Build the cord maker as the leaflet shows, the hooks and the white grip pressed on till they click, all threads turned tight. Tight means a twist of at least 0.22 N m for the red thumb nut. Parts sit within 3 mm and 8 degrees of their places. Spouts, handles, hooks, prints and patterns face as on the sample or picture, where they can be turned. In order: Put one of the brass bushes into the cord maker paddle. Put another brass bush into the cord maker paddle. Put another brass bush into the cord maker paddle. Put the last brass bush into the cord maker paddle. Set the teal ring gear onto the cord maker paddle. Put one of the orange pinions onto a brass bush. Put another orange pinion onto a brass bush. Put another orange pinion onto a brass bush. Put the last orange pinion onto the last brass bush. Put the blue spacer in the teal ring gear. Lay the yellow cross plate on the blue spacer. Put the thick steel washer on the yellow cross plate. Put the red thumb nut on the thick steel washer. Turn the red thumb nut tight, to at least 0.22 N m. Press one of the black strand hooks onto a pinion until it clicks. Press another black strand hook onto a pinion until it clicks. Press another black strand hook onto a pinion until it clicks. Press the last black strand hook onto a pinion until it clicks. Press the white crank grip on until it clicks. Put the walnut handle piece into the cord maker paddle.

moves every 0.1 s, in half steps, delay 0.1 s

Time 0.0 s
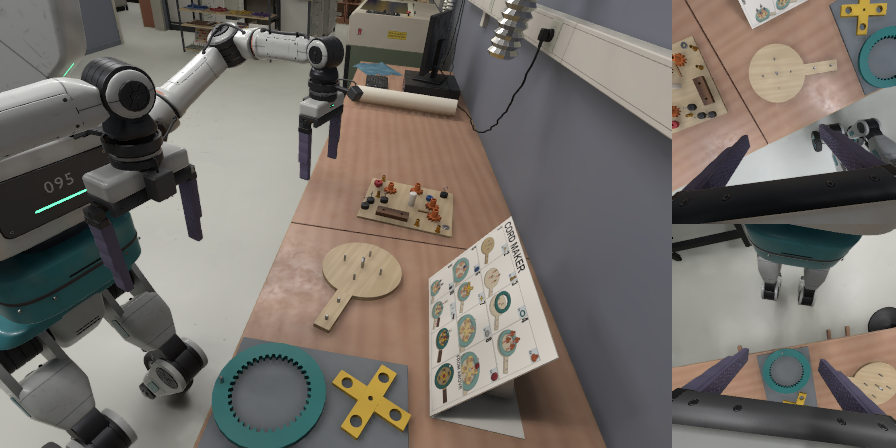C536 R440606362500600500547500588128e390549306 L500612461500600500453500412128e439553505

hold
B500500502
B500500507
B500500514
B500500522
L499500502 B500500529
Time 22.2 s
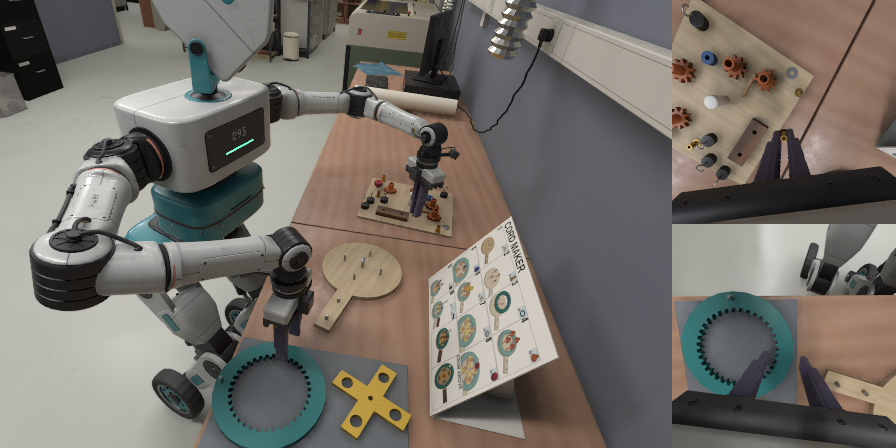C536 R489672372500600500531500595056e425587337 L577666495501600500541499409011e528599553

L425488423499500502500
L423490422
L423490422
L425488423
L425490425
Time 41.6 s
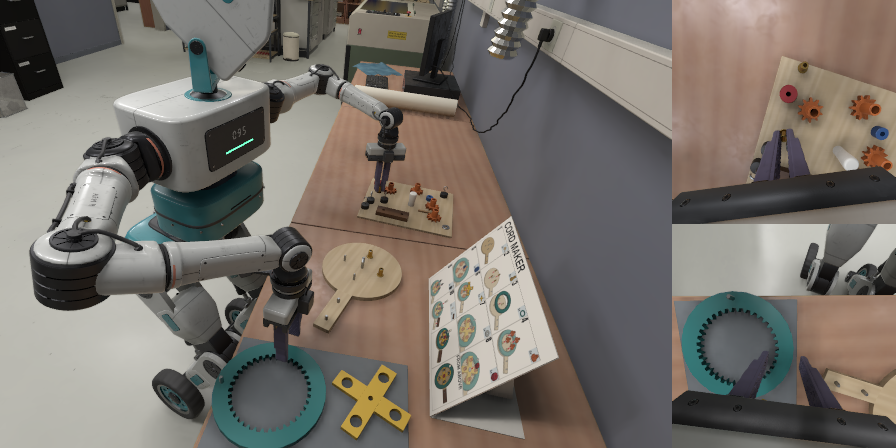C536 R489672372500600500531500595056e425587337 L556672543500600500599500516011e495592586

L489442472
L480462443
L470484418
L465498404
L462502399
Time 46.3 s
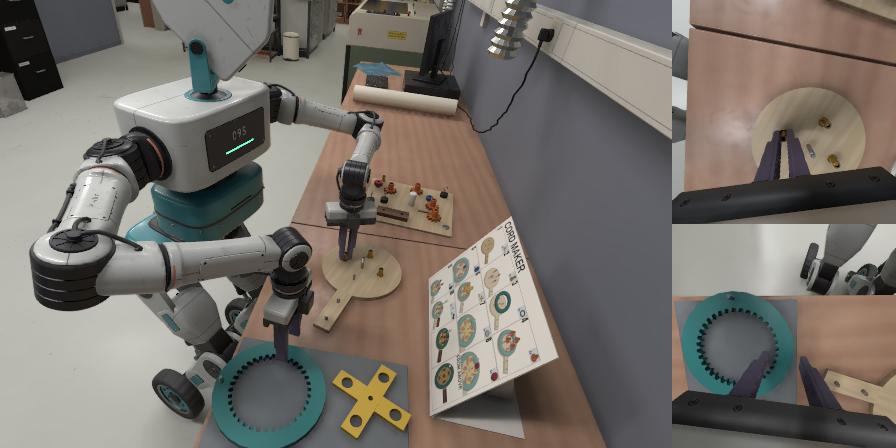C536 R489672372500600500531500595056e425587337 L522677451500600500599500516011e535608525

L500504500500500500509
hold
hold
hold
hold
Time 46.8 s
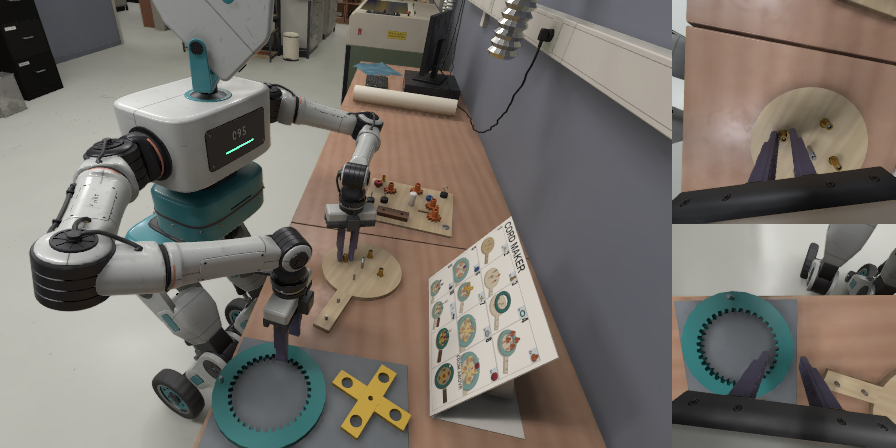C536 R489672372500600500531500595056e425587337 L522678451500600500599500516020e535609525

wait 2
L500494500
L500488500
L500480500
L499470502500500500507
L503454511
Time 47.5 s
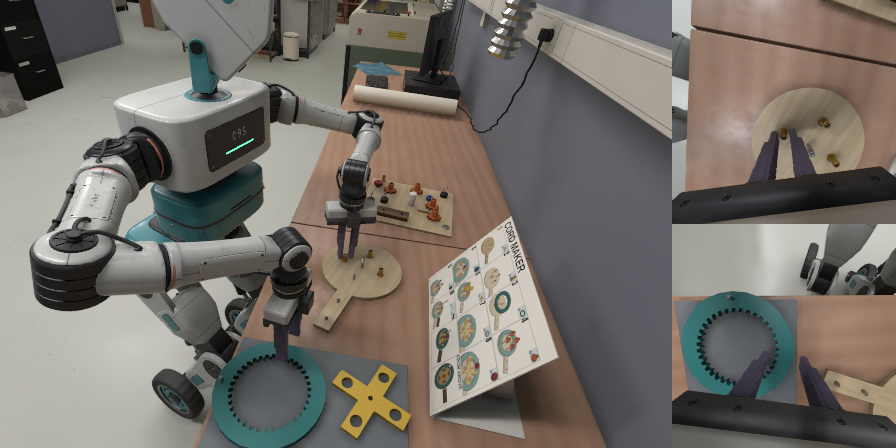C536 R489672372500600500531500595056e425587337 L522675451500600500599500516020e535608525

L509446527
L519462555
L529480580
L533492595
L534496600
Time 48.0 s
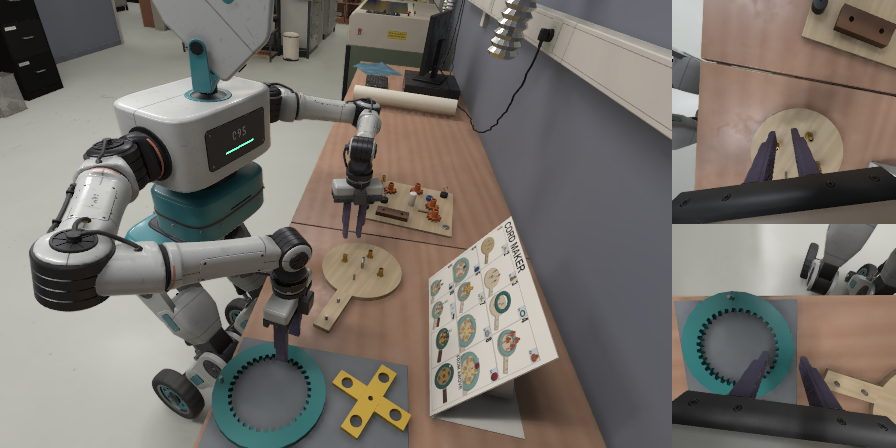C536 R489672372500600500531500595056e425587337 L527665465500600500599500516027e534602537

L533498602
L533498602
L534498600
L534498598
L534498600
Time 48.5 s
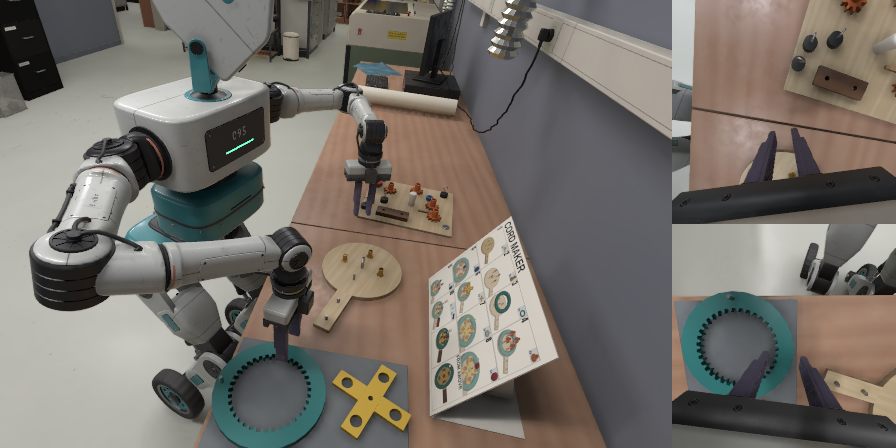C536 R489672372500600500531500595056e425587337 L536664492500600499599500516027e521599564

L536496600
L536496600
L534498600
L534498600
L534496600
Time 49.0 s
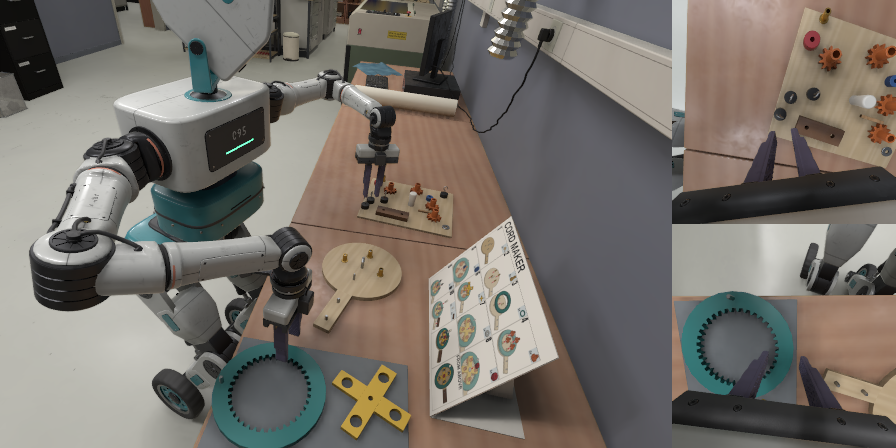C536 R489672372500600500531500595056e425587337 L545664519500600500599500516027e505595581

L534496600
L536496600
L536498600
L534498600
L533498602e480500511
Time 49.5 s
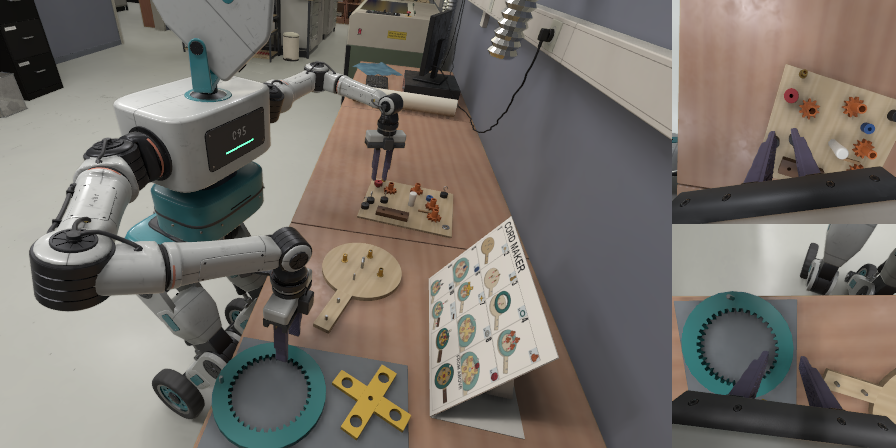C536 R489672372500600500531500595056e425587337 L555663547500600499599500516027e493591588

L534498600e490502506
L534502592e495502503
L528512582
L518530556
L511544530
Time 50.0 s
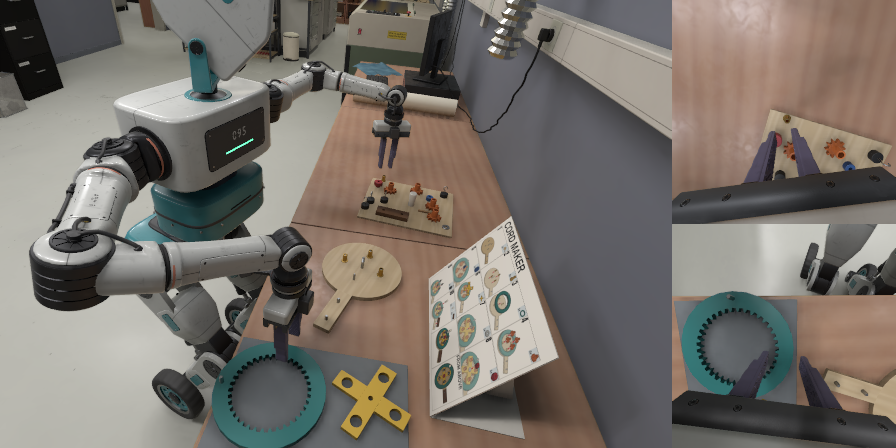C536 R489672372500600500531500595056e425587337 L563664571500600499599500516027e490591589

L505540512
L501528502
L500516500
hold
L500502500
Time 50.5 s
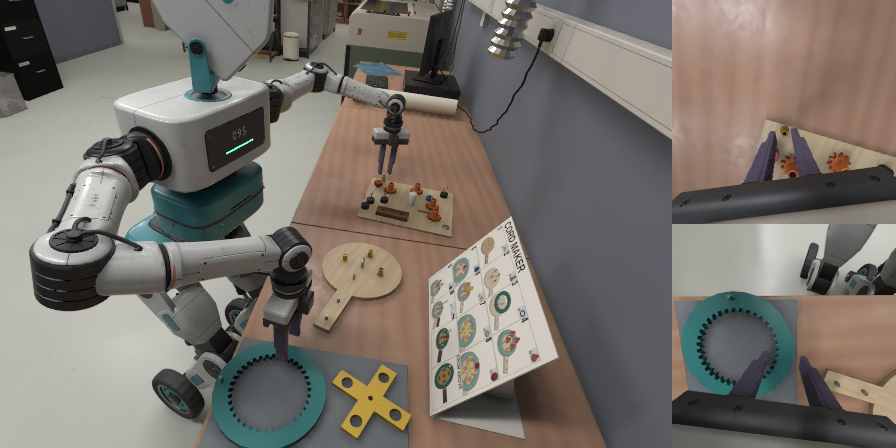C536 R489672372500600500531500595056e425587337 L564672574500600500599500516027e491591588

hold
hold
R500512500 L500508500
R500524500500498500500 L500518500
R500532500 L501526498
R500532500 L501528498
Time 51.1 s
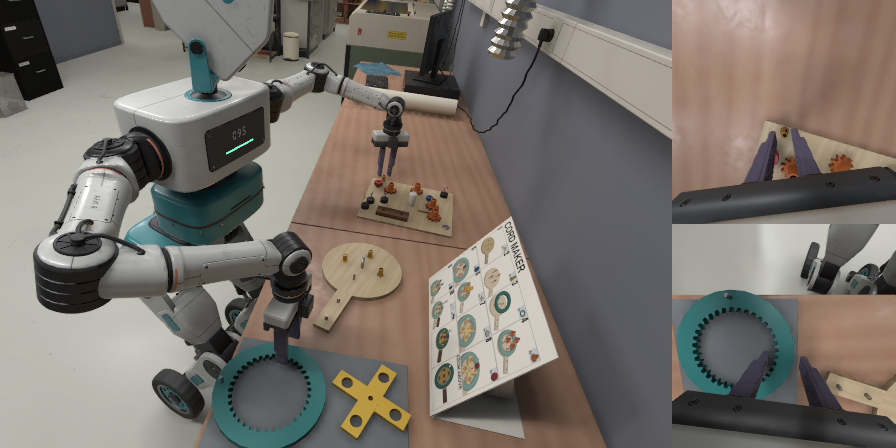C536 R489676372499600500530500595056e425588337 L564675574500600500599500516027e492591588

R500524500 L500520500
R500512500 L500510500
L500504500
hold
hold
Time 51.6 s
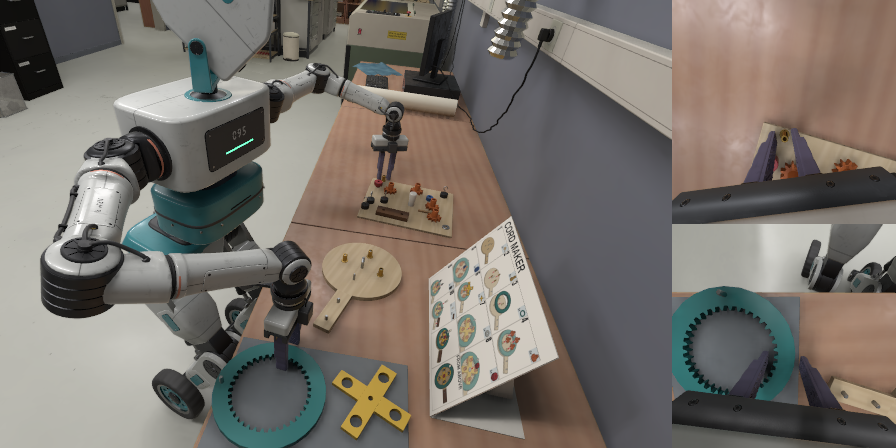C536 R489680372500600500530500595056e426591337 L564679574500600500599500516027e493592588

R500500500500500500460 L500500500500500500473
R500500500500500500460
R500500500500500500460
hold
R500500500500500500460
R500500500500500500490
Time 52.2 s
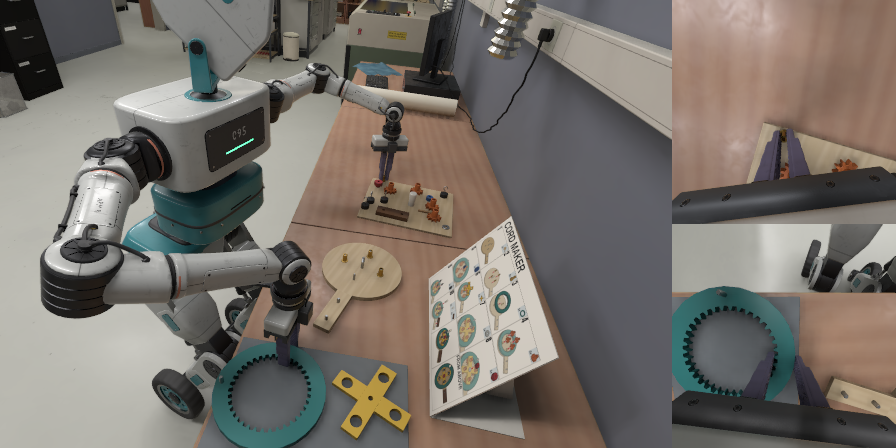C536 R489680372500600500530500595037e426591337 L564679574500600500599500516011e493592588

R500500500500500500490
R500500500500500500490
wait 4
R500490500 L500490500
R500482500500504500500 L501476498
R501482498498516499500 L498454491
R500486500498530499500 L495436480
R500488500498536499500 L485440453
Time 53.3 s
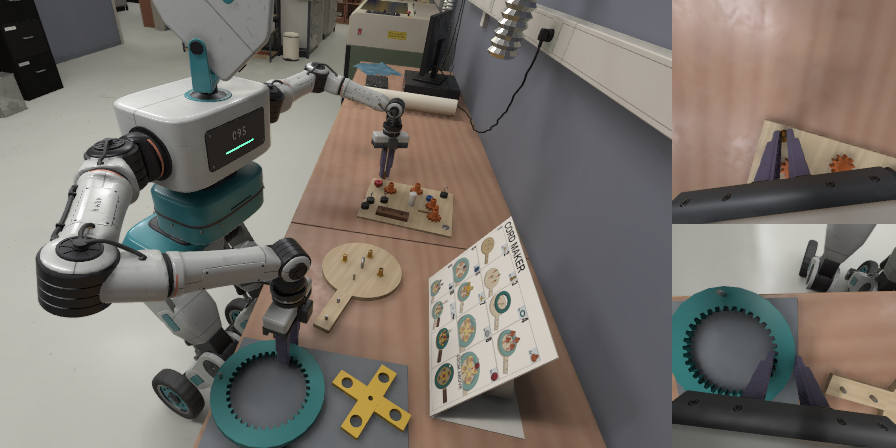C536 R489678372500600501535499594036e425590337 L564673573500600500599500516011e492591588

R501488498498536499500 L478456424
R501490498498536501500 L475476405
R500492500498536501500 L473490396
R500492500498536501500 L472498392
R500490500498536499500e498488499 L472500392
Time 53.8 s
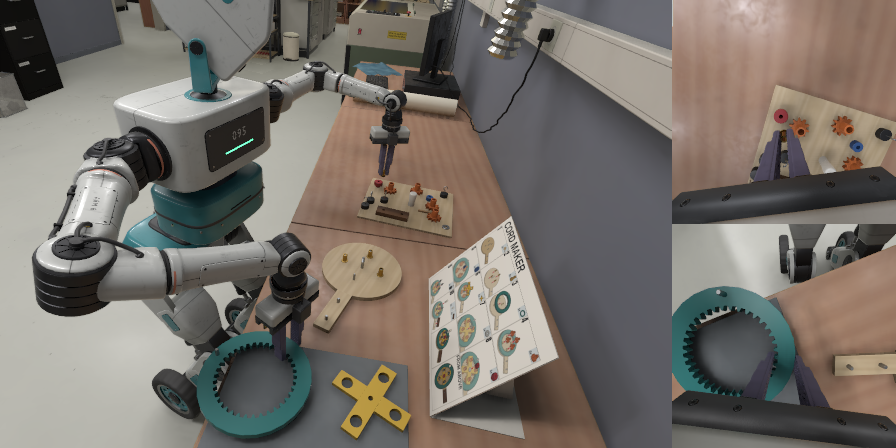C536 R489675372500600500565500576036e425589336 L558663552501600501599499516011e492591588

R500490500500536500500 L472498393
R500490500499536502500 L472498393
R501490498499536502500 L472498393
R500492500498536501500e501498502 L472498392e556508461
R500492500498536501500e502494501 L472498392
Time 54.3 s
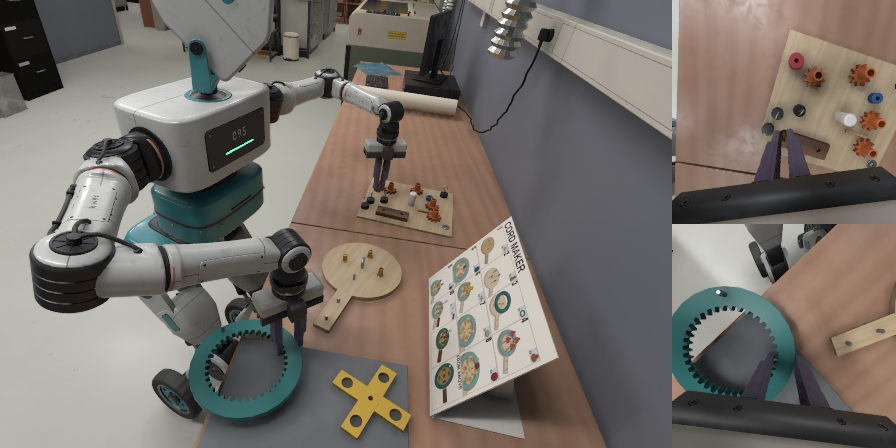C536 R489673372500600500586500552036e425588337 L552663526500600501599500516011e504595581

R500492500499536502500 L472496393
R500490500499536502500 L470498393
R498490499499536502500 L472498392
R498490499500536500500 L472498392
R500490500500536500500 L472498393
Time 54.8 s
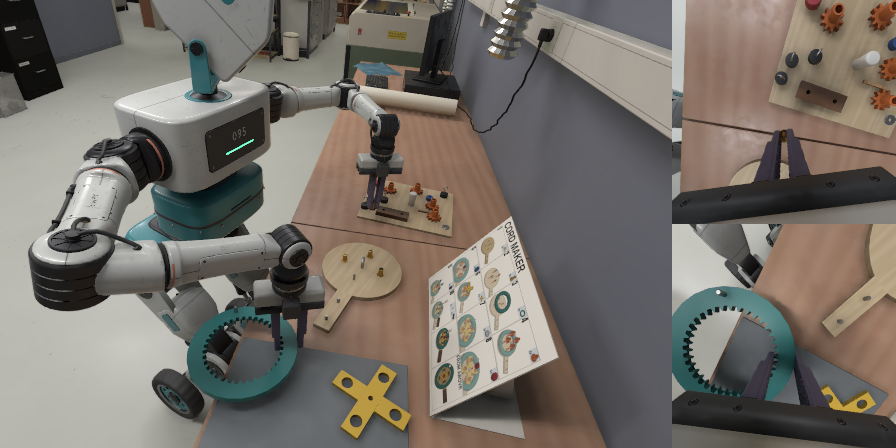C536 R489671372500600500598500519036e425587337 L544662496500600501599500516011e521598565

R500490500499536502500 L472496393e548502409
R499492502499536502500 L474496392
R500492500499536502500 L472498392
R500490500499534502500 L472498393
R500490500499536502500 L472498393
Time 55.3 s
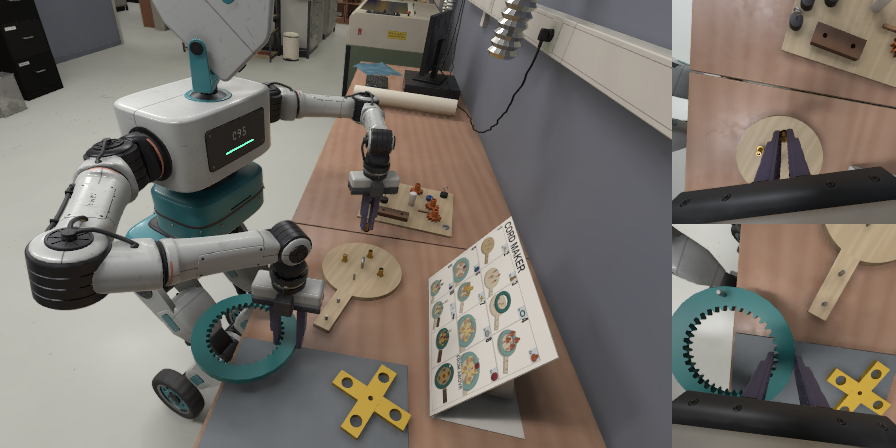C536 R489669372500600500599500484036e424586336 L536661467500600501599500516011e533599539

R498492501502536501500 L472498393
R498492499502536501500 L475502398
R500490500501536502500e500490500 L476510409
R499490502499536502500e500488500 L483530438
R499490502499536502500 L492546467
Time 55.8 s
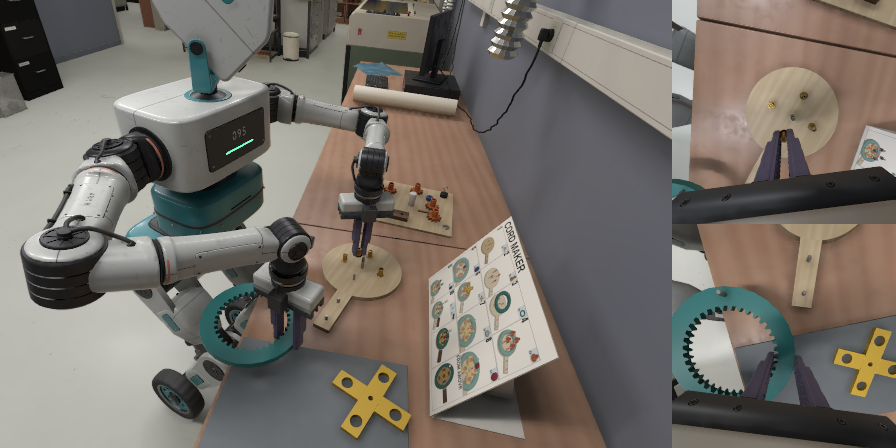C536 R489667372500600500586500448036e424585336 L528662436500600501599500516011e536600511

R498492499499536502500 L497542487
R500490500501536502500 L499528498
R500490500502536501500 L499516502
R500490500502536501500 L501508502
R499490502500536500500
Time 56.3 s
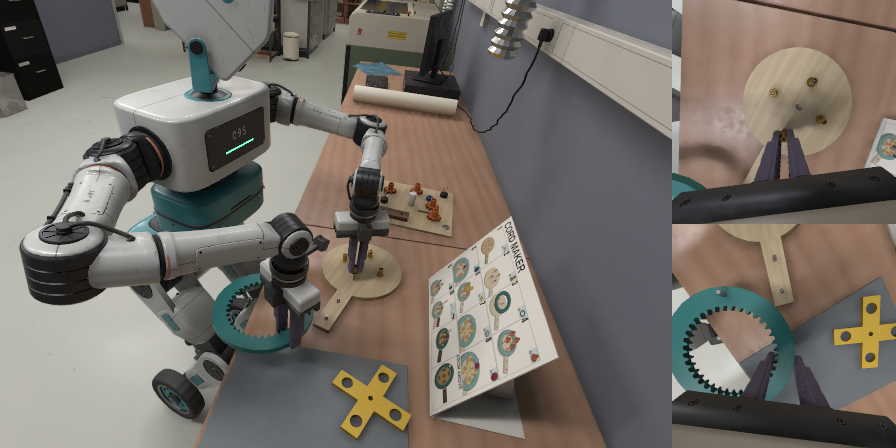C536 R489665372500600500562500422036e424584336 L527671432500600500599500516011e535605507

R499490502499536502500
R499490502501536502500
R500492500502536501500
R500492500502536501500e494490498
R500490500502536501500
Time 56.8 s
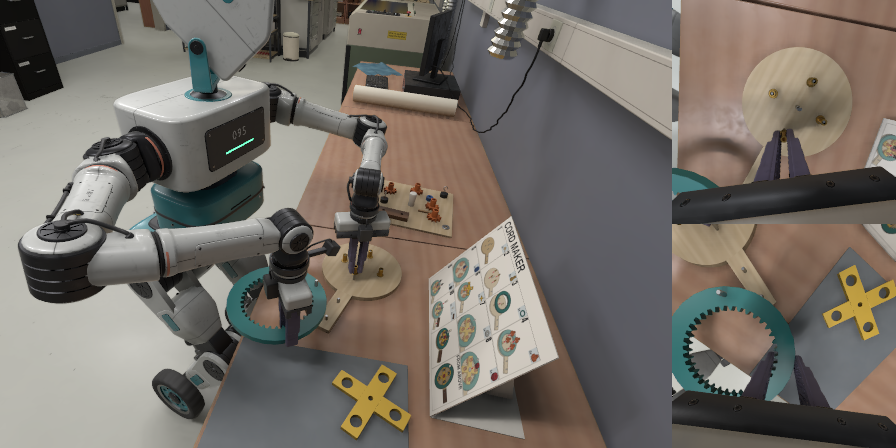C536 R489662372500600500532500405036e424584337 L527671432500600500599500516011e535605507

R499490502502534501500
R499492502502530501500
R500494500502518501500
hold
hold
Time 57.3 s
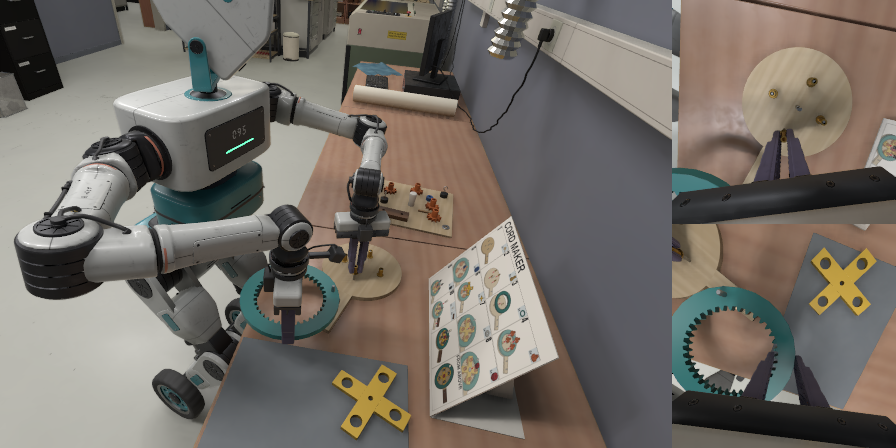C536 R489661372500600500504500400036e423582337 L527671432500600500599500516011e535605507

hold
L500502500
L500504500
L498506501
L498506499
L500508500
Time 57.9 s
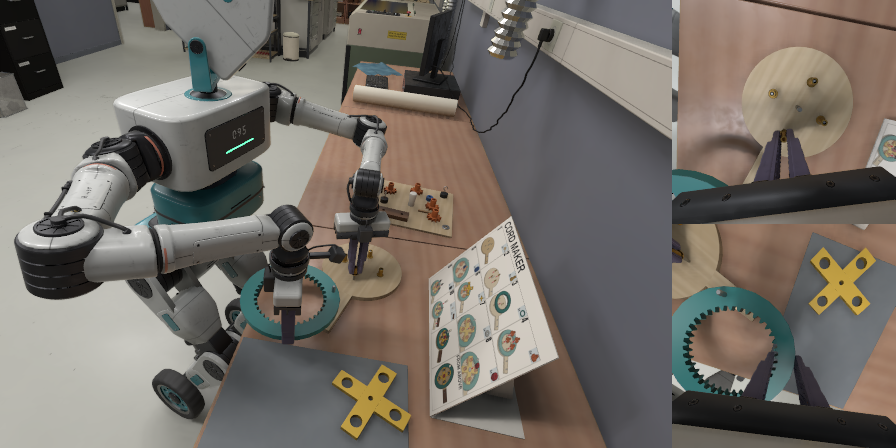C536 R489661372500600500504500400036e423582337 L527672432500600500599500516011e535605507

L500508500
L500506500
hold
hold
hold
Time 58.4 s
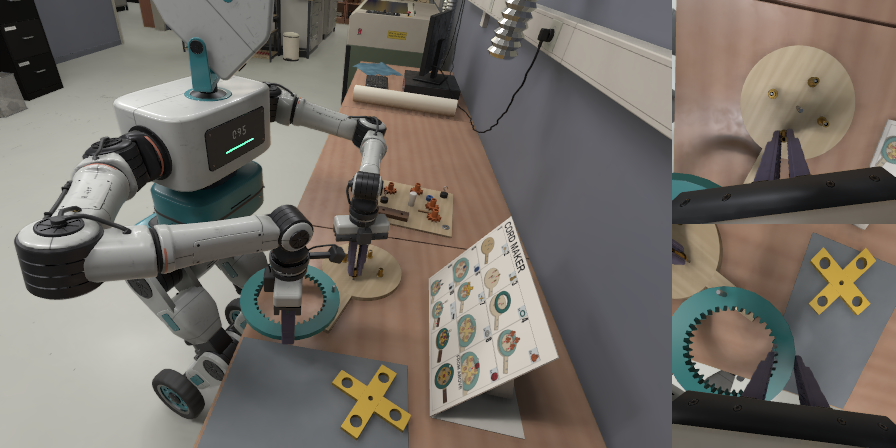C536 R489661372500600500504500400036e423582337 L527674432500600500599500516011e534606507

L500504500
L500510500
L500516500
L500518500
L499516502
L499510502500500500510
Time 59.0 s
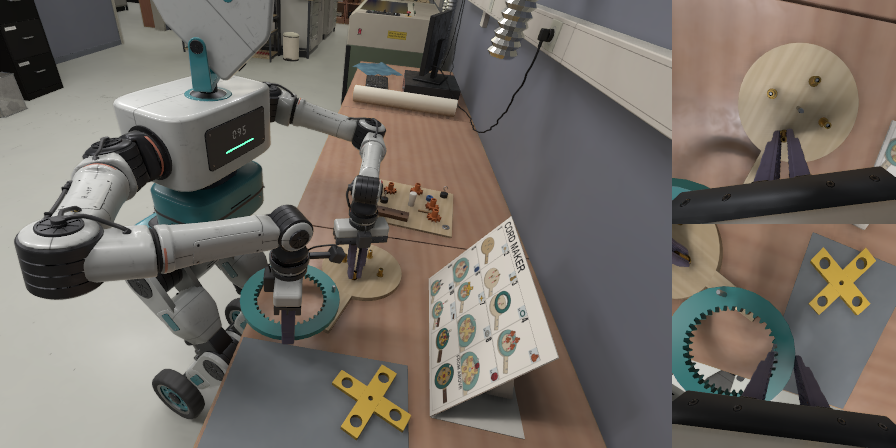C536 R489661372500600500504500400036e423582337 L527677432500600500599500516011e534607507

hold
hold
hold
hold
hold
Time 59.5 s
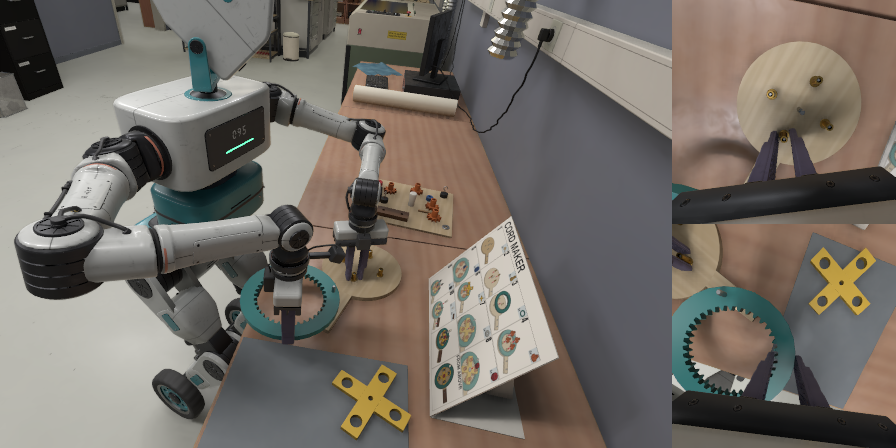C536 R489661372500600500504500400036e423582337 L527678432500600500599500516021e534608507

L501494498
L500488500
L500478500
R501500502 L501470502500500500514
R508500510 L508454510
R519498523 L519446522
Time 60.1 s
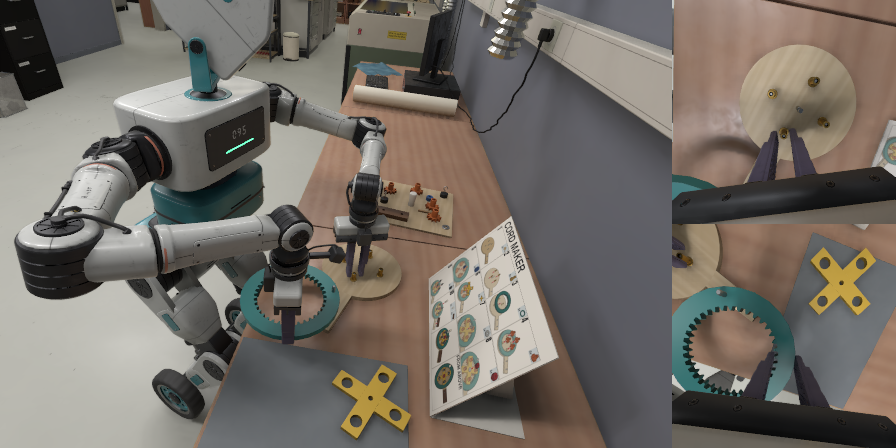C536 R489661372500600500504500400036e424582337 L527674432500600500599500516021e535606507

R538498543 L540458544500498500500
R557498560 L559478565
R565500569 L571488576
R566500571501500498500e583494546 L572492579
R568498573 L572494579500498500500
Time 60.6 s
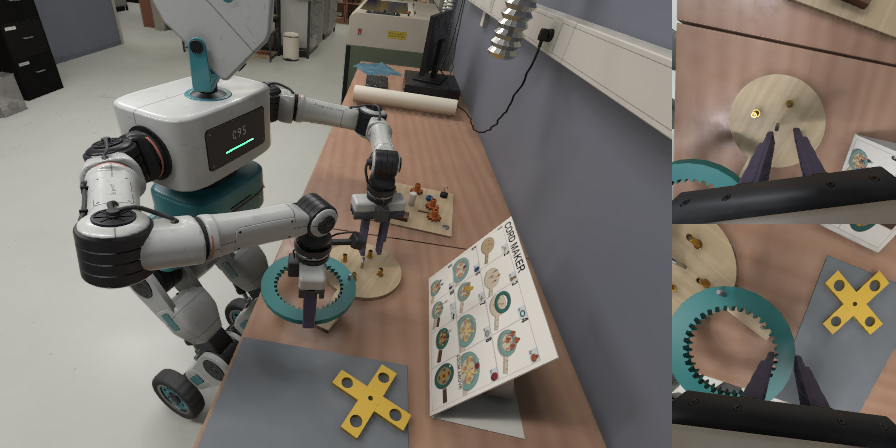C536 R498661382499600500504500400036e439582343 L537665443500600500599500517035e536601521

R570498574 L574494581
R568500573 L574492581
R568500572 L572492579
R568498573 L572492579502498499500
R568500572 L572494579
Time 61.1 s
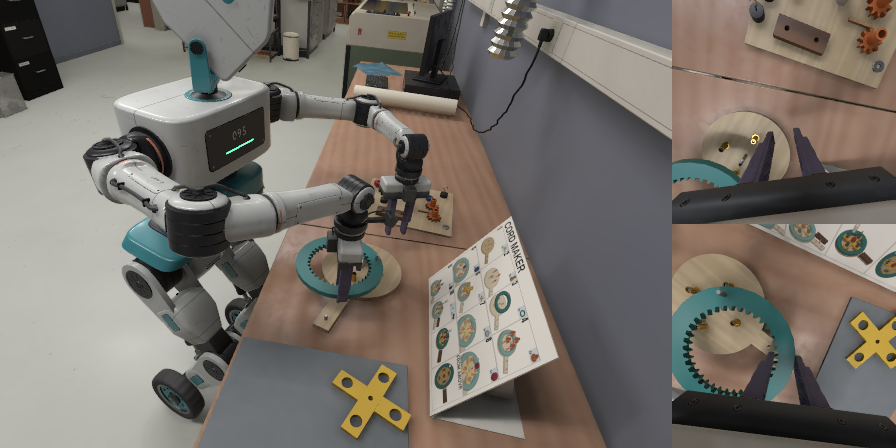C536 R519661404500600500503500400036e460582359 L559662467500600499598500518035e533599538

R563506566 L572494579
R553516557 L572492579500498500500
R536530538 L572492579
R520542520 L572494579
R509538506 L572494579
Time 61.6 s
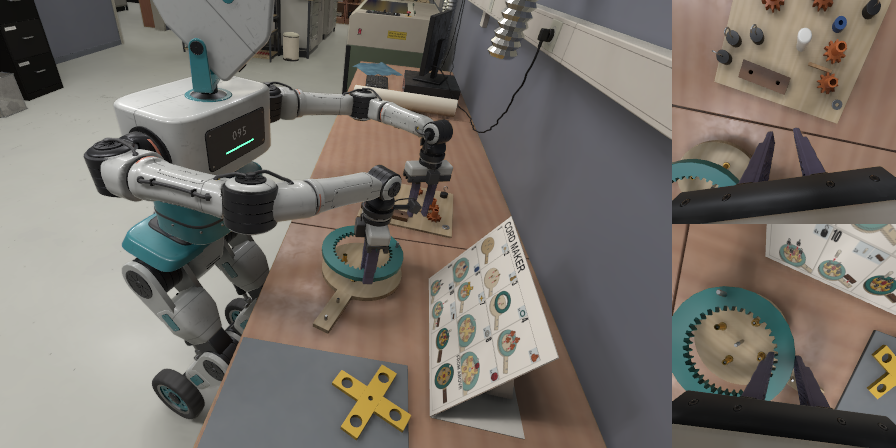C536 R533664420500600500504500400036e473587378 L577661487499600500598501519035e531598546

R502526501 L572494579501498498500
R500514500 L570498574
R498506499 L562508564
L542526544
L523542524
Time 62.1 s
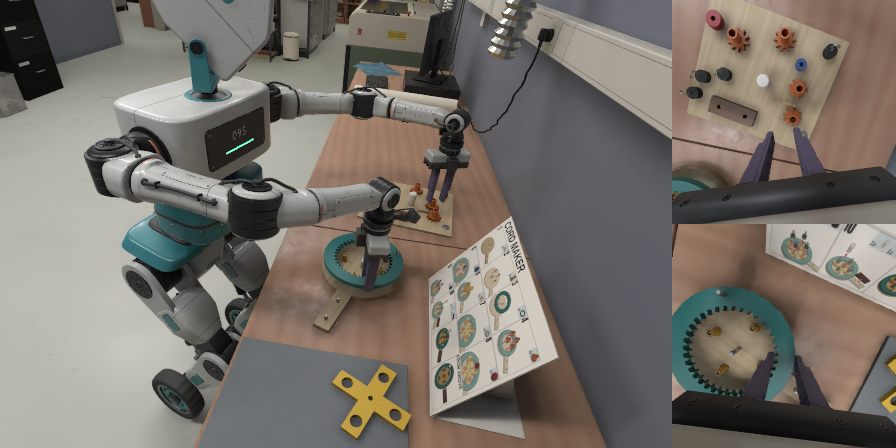C536 R535672421500600500504500400036e474591379 L596660508499600499598501520035e532597544

R500498500 L510540509
L502530501
L500516500
L500508500
hold
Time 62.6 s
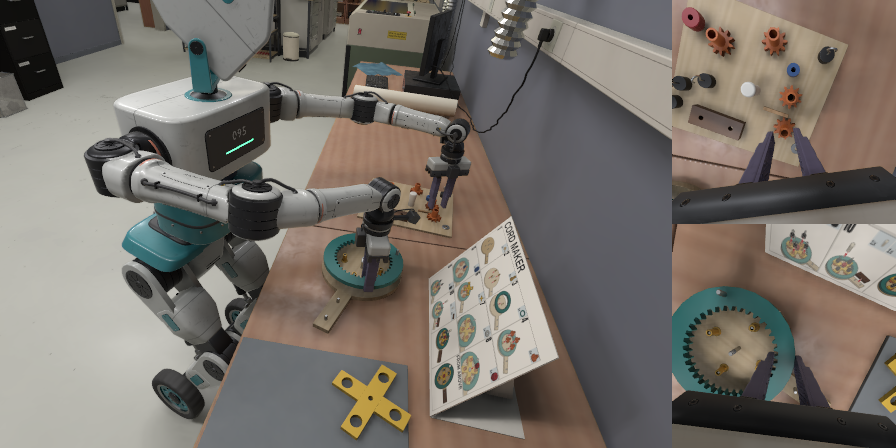C536 R535672421500600500504500400036e474591379 L601668512500600500598500520035e532600543

hold
hold
R501508502 L500512500
R501520504 L501524498
R499526502 L501532498
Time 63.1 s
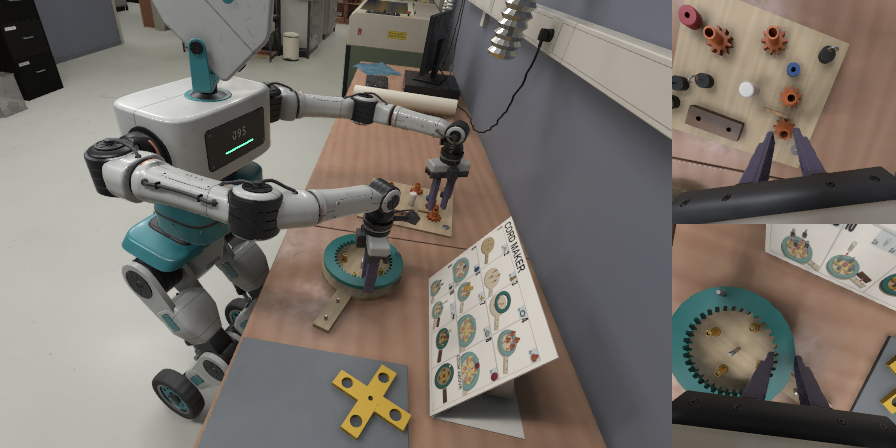C536 R535673421500600500504500400036e474591379 L601671513500600500598500520035e532600543

R499524502 L501530498
R502516501 L500522500
R500508500 L500512500
R500502500
hold
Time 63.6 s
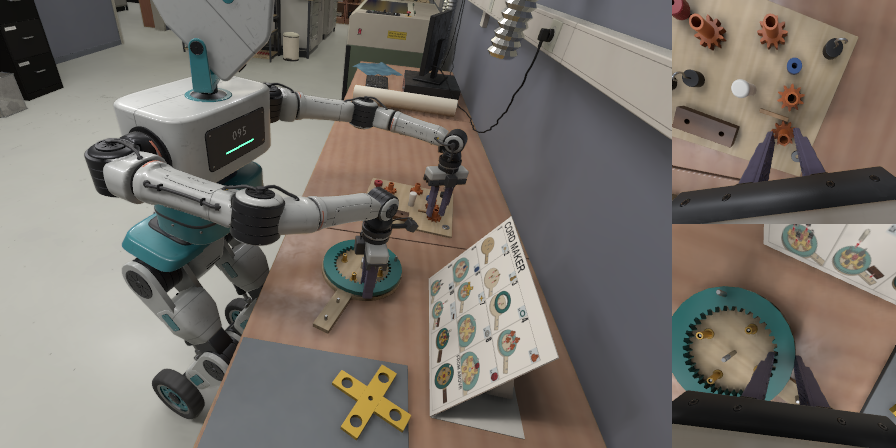C536 R535678421500600500504500400036e474594380 L601677512500600500598500520035e532603542

hold
L500500500500500500465
hold
hold
hold
hold
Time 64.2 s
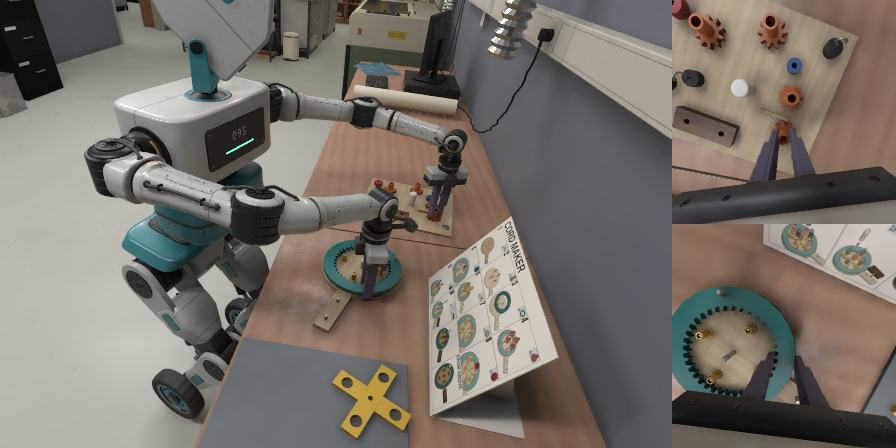C536 R535678421500600500504500400036e474594380 L601677512500600500598500520020e532603542

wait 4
R498498501502498501500
R498500501
R500504500500500500510
R500504500500500500508
hold
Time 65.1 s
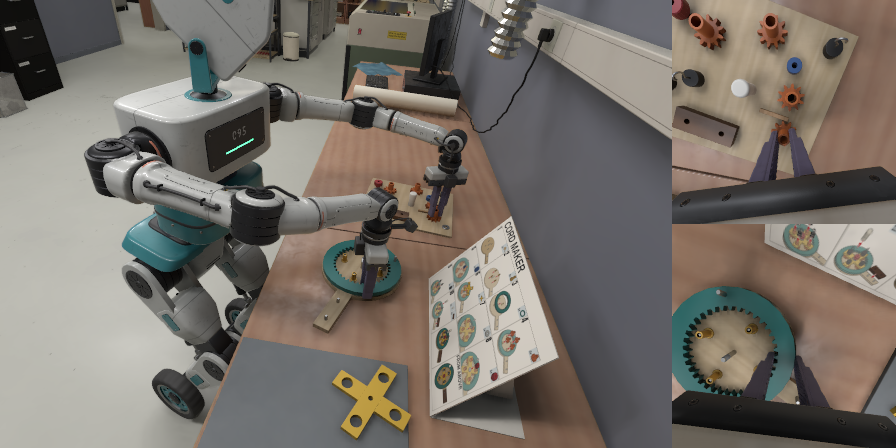C536 R535679422500600500504500400036e474594380 L601677512500600500598500520019e532603542

hold
hold
hold
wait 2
R500486500 L500490500
R501470498500500500540 L498476499
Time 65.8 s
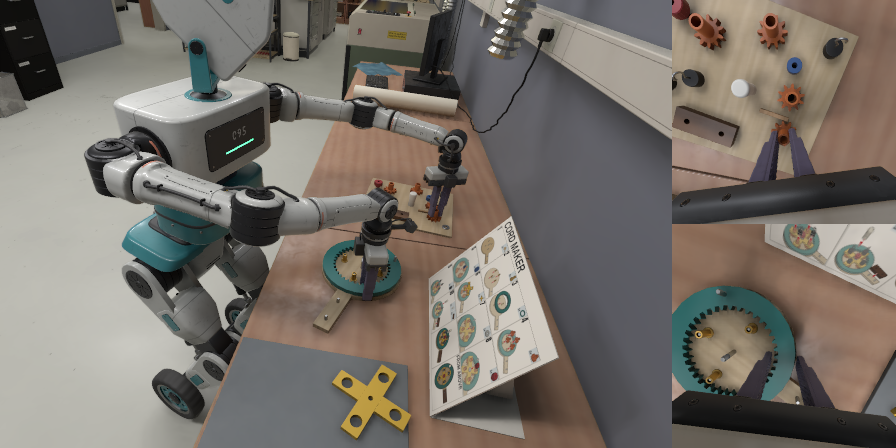C536 R535679422500600500505500400044e474595380 L601677512500600500598500520019e532603542

R499454487500500500540 L491458494
R499448473500498500540 L482446483e498472516
R499458442500496500540 L460454463
R496478412500494500534 L440470445
R494490397502494501500 L426484435
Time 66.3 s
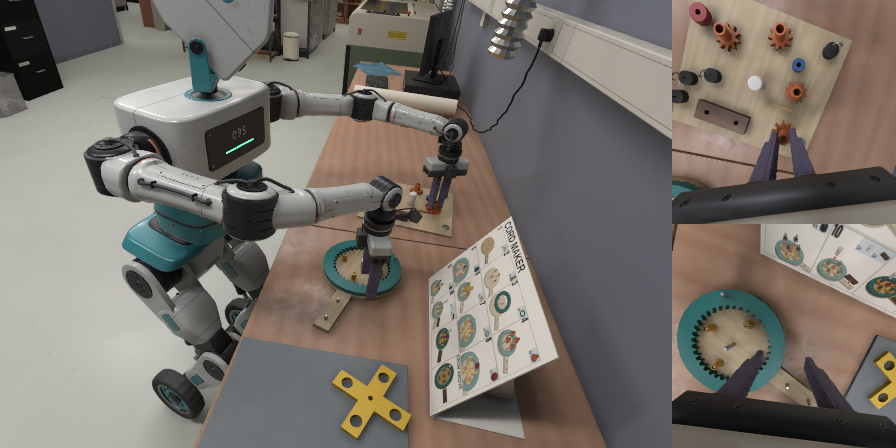C536 R535669417500600500506500400075e472589375 L598667510501600500598499520019e531598546

R495494393500494500500 L421488430499498502500
R495494391499496502500 L420490427
R496496389499496502500 L422490428
R495496391500494500500 L422490428
R495496391498494499500 L422490428
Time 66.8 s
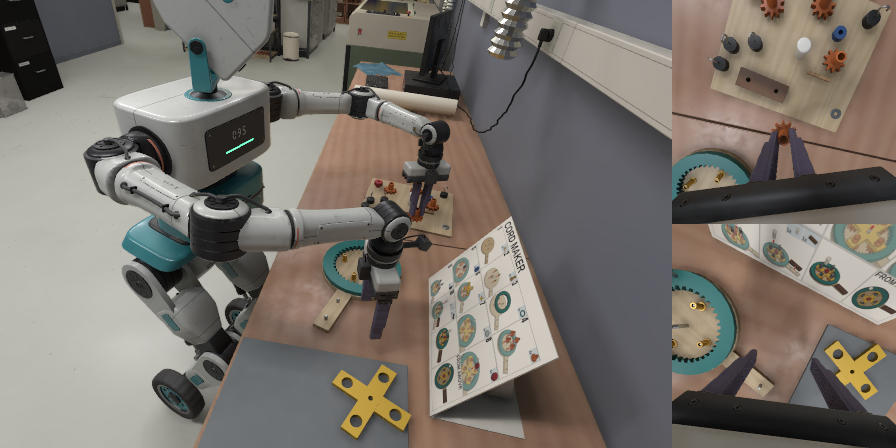C536 R533666386500600501511501401098e463588362 L576663490501600500598499521019e530598549

R495494391498496499500 L422490428
R495496393500496500500 L421490430
R495500400500494500500 L422490428
R497510410 L424490428e514496454
R498528437498498499500 L428496434e514492456
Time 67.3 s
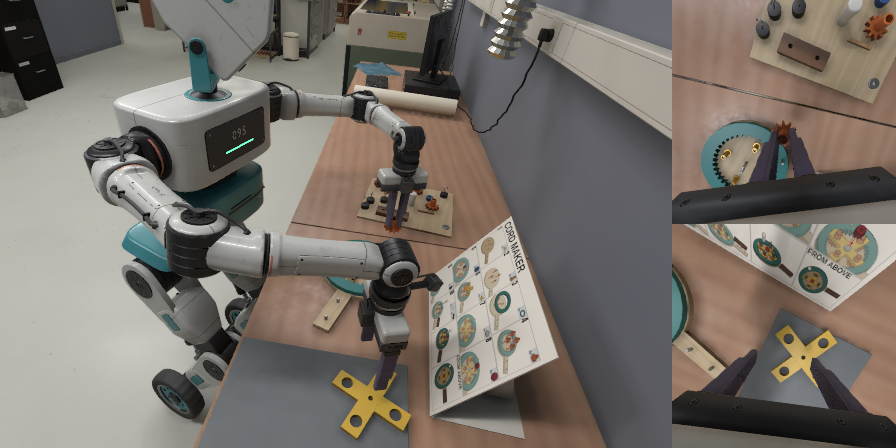C536 R532665357500600501516501401098e457590355 L555660470501600500598499521019e532599542

R498544467498498499500e503520503 L437506442e511502459
R499542487 L454526461
R503524497 L475540479
R500516500 L492540492
R501508502 L499528498
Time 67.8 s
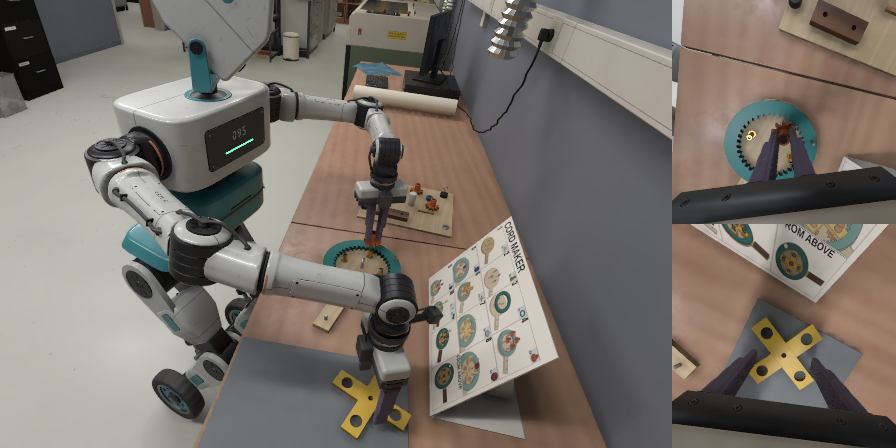C536 R531674348500600500518500402098e458594356 L540664457500600500598500521019e535601532

L500516500
R500500500 L502508501
hold
R500500500
hold
